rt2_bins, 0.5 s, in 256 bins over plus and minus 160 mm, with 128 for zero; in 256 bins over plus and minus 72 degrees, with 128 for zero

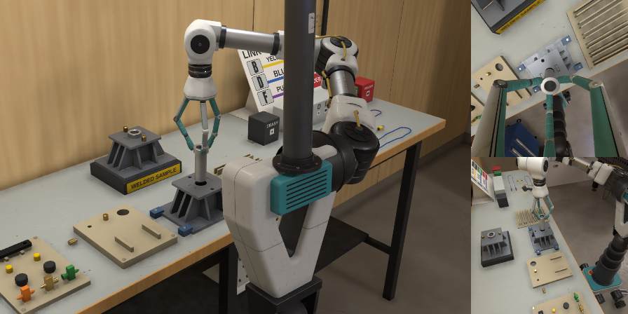R 496 -156 189, -1 0 -100, -82 -58 1, 34, tips 0 -22 198, 22 13 198, -20 12 198. Base. Camera -668 705 868, 69 -58 -44, -64 -77 2

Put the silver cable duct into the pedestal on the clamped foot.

0 129 128 117 127 129 128 227 128 127 129 128 127 128 128 128 128 128 128 128
